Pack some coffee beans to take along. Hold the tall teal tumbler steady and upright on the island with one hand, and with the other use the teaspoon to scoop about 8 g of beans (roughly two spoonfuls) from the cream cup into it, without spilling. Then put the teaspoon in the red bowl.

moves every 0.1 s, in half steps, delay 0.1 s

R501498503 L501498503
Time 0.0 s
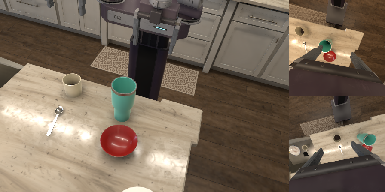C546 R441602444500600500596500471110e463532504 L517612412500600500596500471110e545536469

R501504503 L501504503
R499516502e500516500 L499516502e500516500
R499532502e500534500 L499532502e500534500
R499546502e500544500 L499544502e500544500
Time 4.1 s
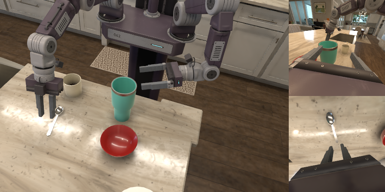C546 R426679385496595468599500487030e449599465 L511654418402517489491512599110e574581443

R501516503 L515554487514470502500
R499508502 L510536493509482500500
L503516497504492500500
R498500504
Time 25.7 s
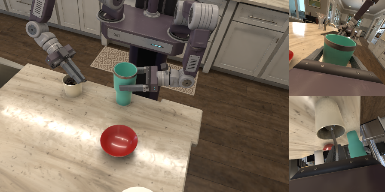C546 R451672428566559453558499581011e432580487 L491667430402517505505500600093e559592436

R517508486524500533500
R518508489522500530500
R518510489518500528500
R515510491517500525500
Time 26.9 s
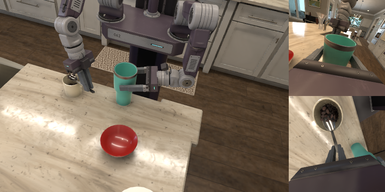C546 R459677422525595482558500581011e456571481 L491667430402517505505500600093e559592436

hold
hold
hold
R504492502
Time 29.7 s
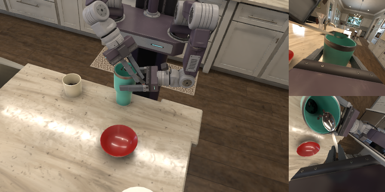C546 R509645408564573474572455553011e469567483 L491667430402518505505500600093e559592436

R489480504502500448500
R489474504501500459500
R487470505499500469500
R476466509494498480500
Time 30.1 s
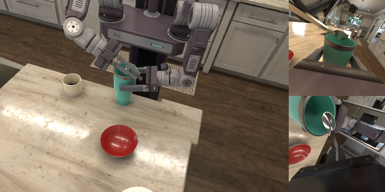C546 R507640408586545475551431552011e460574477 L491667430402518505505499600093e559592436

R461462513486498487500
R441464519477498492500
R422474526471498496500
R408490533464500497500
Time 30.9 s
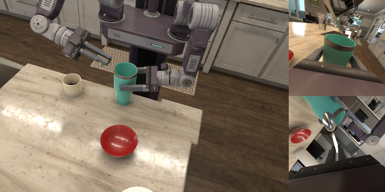C546 R478633417590520462542451576011e441576482 L491667430402518505505500600093e559592436

R413534542457512502500
R417532541456512504500
R423530539458512505500
R436526534465512504500
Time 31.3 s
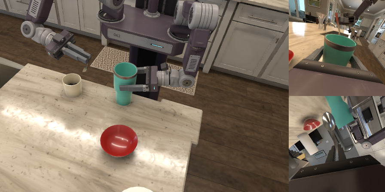C546 R458640426587507450550478584011e427585486 L491667430402518505505500600093e559592436

R452520529472512503500
R469514519481508502500
R482508511490504502500
R493504506495502502500
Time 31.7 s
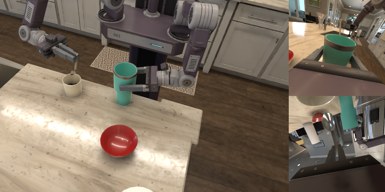C546 R447645431582497443557497582011e419593490 L491667430402518505505500600093e559592436

hold
hold
hold
R501498503
R501502503
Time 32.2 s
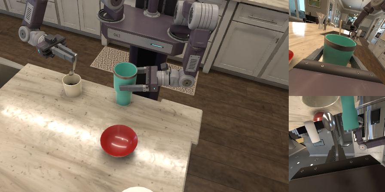C546 R446645432582496442558499582011e418594491 L491667430402518505505500600093e559592436

R501516503
R501534503
R499556502499500497500
R499570502
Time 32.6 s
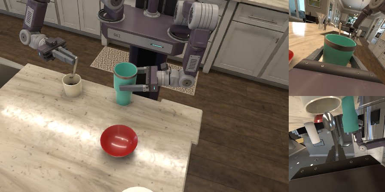C546 R446650432582496443557499582011e417597490 L491667430402518505505500600093e559592436

R501570503
R501560503500502500500
R502546501
R502532501
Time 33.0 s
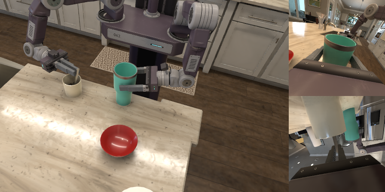C546 R446665432582494442558499582011e414611488 L491667430402518505505500600093e559592436

R502524501504500506500
R502522501508500510500
R504516502512500517500
R504514500514500522500
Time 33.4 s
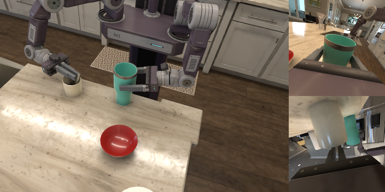C546 R446670432582500442558499582011e413614488 L491667430402518505505500600093e559592436

R504512502516500523500
R502510501516500523500
R504504500517500525500
R511498496521498531500
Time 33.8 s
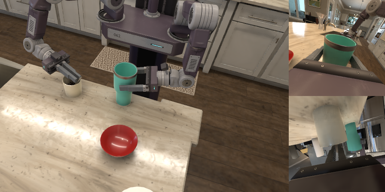C546 R446673431580520443558499581011e415604488 L491667430402517505505500600093e559592436

R520492489528498539500
R525490483532500545500
R527496484533500548500
R525506485534500546500
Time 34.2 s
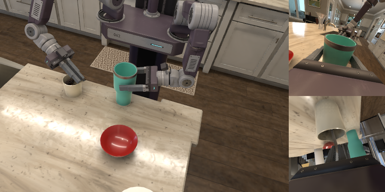C546 R451672428569554451558500581011e427585487 L491667430402517505505500600093e559592436

R521508488530500540500
R518508489524500533500
R518510489520500529500
R518510489518500528500
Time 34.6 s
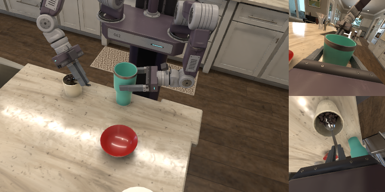C546 R455674426550580465558499581011e443573485 L491667430402517505505500600093e558592436

R516510490517500525500
R512508492516500523500
R507506494515500520500
R503504497511500518500
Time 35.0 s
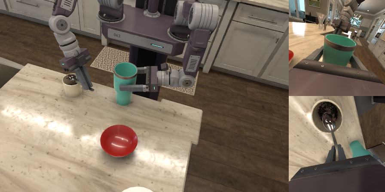C546 R458676423534591476558500581011e452570483 L491667430402517505505500600093e559592436

R502504501509500513500
R501502503505500509500
R501500503502500505500
hold
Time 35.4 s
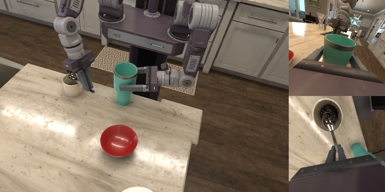C546 R459677423526595481558500581011e456571481 L491667430402517505505500600093e559592436

hold
hold
hold
hold
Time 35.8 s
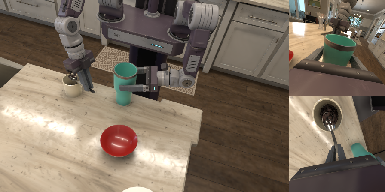C546 R459677423525595481558501581011e456570481 L491667430402517505505500600093e559592436

R503492503
R505480502501502498500
R511462501
R517444497499504497500
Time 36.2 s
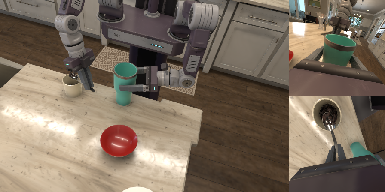C546 R460674423526595481559500581011e457569482 L491667430402517505505500600093e559592436

R525424494499506497500
R533412491499506497500
R543414487499508497500
R556426484497510497500
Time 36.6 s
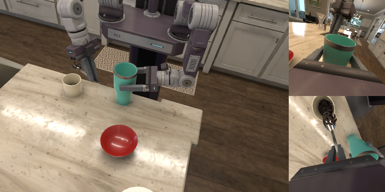C546 R465658421526594479562500578011e461564488 L491667430402517505505500600093e559592436

R568442481499514497500
R579458477499516497500
R589478473498520499500
R597492472498520499500
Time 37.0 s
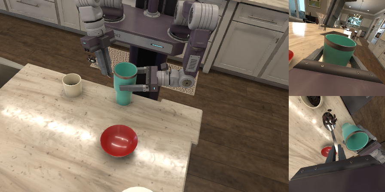C546 R481647416524594476571500571011e468560492 L491667430402517505505500600093e558592436

R598500472499520497500
R593504474499520497500
R581506478500518496500
R565504483499516493500
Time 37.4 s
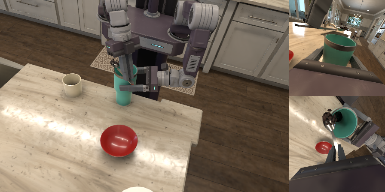C546 R501647410520594472580500559011e477562489 L491667430402517505505500600093e558592436

R544500490500510487500
R526498496500506480500
R509494500503502470500
R500490504503500460500
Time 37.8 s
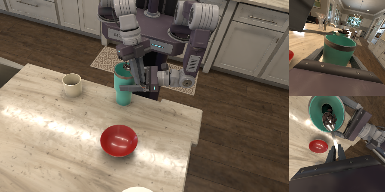C546 R510648407529591471584490554011e480564486 L491667430402517505505500600093e558592436

R495486506503500451500
R493482506503500444500
R491482505503500440500
R491482505501500439500
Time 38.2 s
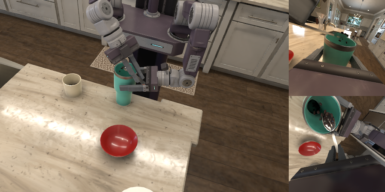C546 R509645408560576474575459553011e472565484 L491667430402518505505500600093e559592436

R489480504502500444500
R488480503502500448500
R488476503499500458500
R487470505499500469500
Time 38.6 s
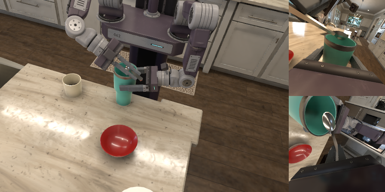C546 R507641408585547475553433552011e461572478 L491667430402518505505500600093e559592436

R478464510494498480500
R463462514489498486500
R441466519479498493500
R422474526469500495500
